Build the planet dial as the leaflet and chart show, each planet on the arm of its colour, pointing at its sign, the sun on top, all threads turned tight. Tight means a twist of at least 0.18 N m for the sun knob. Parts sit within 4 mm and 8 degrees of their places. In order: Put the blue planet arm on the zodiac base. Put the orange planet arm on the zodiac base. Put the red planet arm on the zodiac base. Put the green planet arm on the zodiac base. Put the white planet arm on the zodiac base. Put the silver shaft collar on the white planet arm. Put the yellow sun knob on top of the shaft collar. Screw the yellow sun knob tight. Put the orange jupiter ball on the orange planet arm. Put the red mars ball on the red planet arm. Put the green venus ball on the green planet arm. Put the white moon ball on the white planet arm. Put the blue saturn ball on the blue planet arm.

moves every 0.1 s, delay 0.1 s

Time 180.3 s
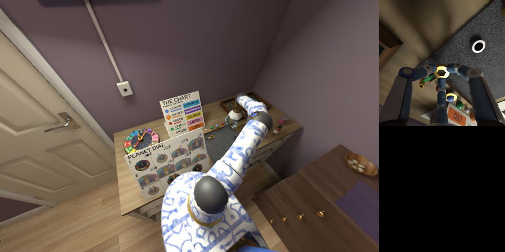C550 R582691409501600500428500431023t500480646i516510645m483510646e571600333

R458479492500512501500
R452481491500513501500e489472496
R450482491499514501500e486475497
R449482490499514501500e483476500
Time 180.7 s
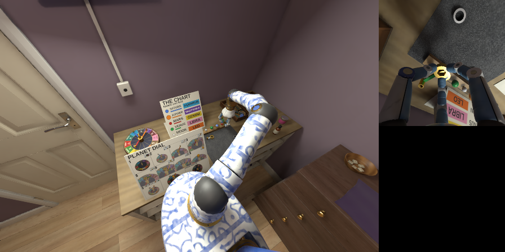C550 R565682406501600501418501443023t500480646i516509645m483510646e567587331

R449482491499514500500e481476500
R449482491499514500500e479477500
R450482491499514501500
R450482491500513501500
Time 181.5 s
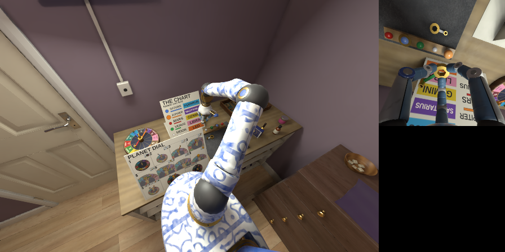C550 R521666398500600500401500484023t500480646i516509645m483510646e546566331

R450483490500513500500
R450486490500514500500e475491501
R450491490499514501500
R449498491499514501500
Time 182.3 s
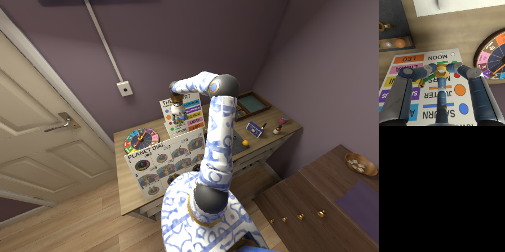C550 R477662391501600500403501524023t500480646i516509645m483510646e521563335

R449509490500514501500e470510509
R449509490500514501500
R449508491500514501500
R448508490500513500500
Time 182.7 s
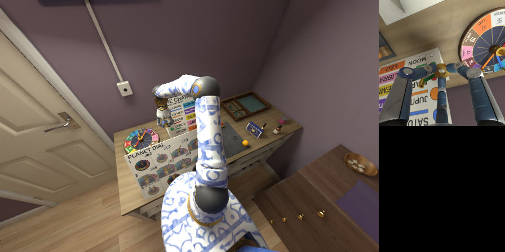C550 R456666387500600499410501544023t500480646i516509645m483510646e506567338

R449509490500513500500
R449509490500514500500
R449509490501514501500t499525486i473482480m531484478
R450508490501513501500
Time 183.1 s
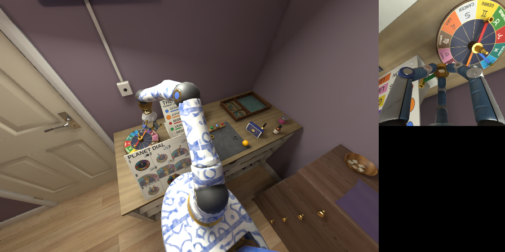C550 R436669384501600499419501559023t500480646i516509645m483510646e494573339

R452508491500513500500e465522497
R459507493500511500500e471522498
R471505495501508501500
R484502497501504501500
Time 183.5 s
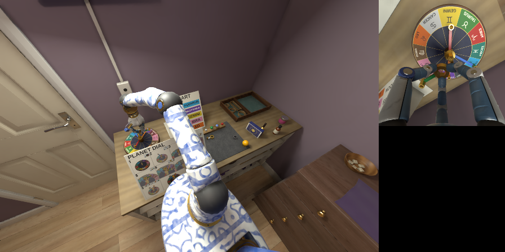C550 R415673380501600499432501574023t500480646i517509645m484510646e478583337

hold
hold
hold
hold
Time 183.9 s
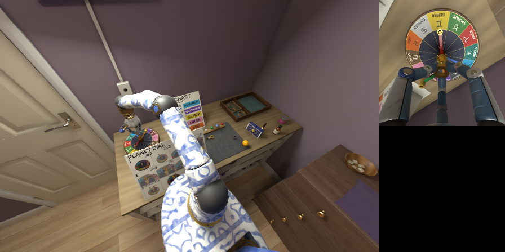C550 R412673379500600500434500575023t500480646i517509645m484510646e476584337

hold
R500501500
R499502499500501500500t499525485m530482478
R499504499
R499507500
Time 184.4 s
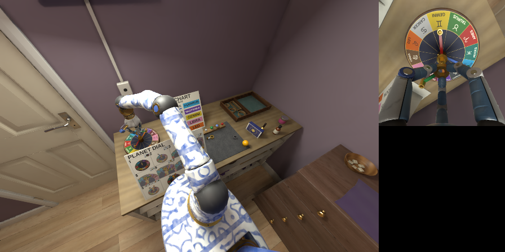C550 R412674379500600500435500576023t500480645i517509645m483510646e476584337

R500512500
R500515500
R500514500
R500514500t499525486
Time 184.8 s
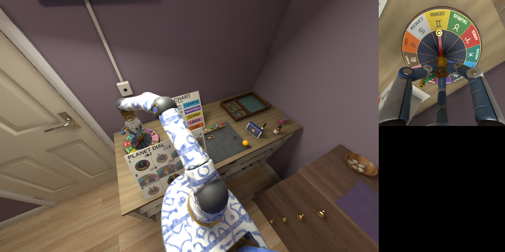C550 R412679379500600500435500576023t500481645i516509645m483510646e475586338

R501516500
R500517500
R500512500
R500506500
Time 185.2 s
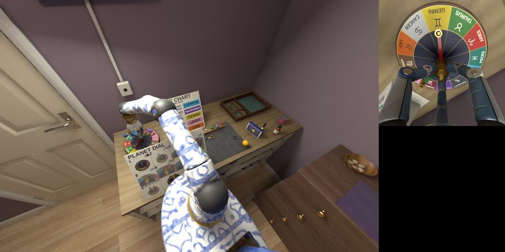C550 R412686379500600500434500576023t500481645i516509645m483510646e474590339

R500502500
hold
hold
Rt499513494i485491492m517490491
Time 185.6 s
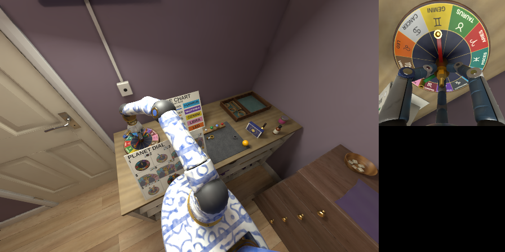C550 R412687379500600500434500576023t500481645i516509645m483510646e474591339

Rt500499500i499500500m501500500
Ri501500500m499500500
Rt500499500i501500500m499501500
Rt500499500i501500500m499501500
Rt500498500i502501500m498501500
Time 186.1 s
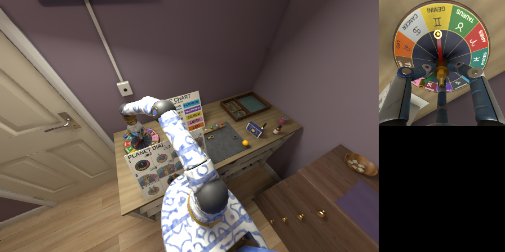C550 R412687379500600500434500576028t500478646i519510646m481511646e474590339

Rt500497499i502502499m497501499
hold
Rt500498500i503502500m498501500
Rt500499501m498501501
R500499500t500499501i502501501
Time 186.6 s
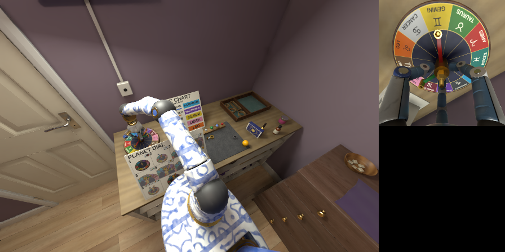C550 R412687379500600500434500576035t500474646i522513646m478513646e474591339

R501497500t500499501
R501490500
R501480500
R506472501500501500500
R514468504500503500500
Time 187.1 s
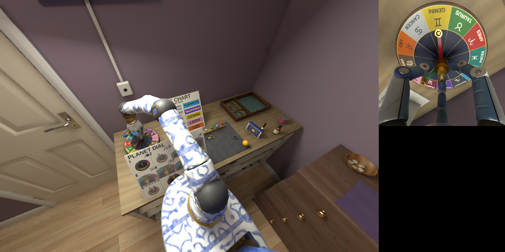C550 R412683379500600500435500576037t500473646i523513646m478513646e475588338

R527471508500504500500
R540478512499506500500m499500500
R548484515499507499500e535479503
R552487517500508499500
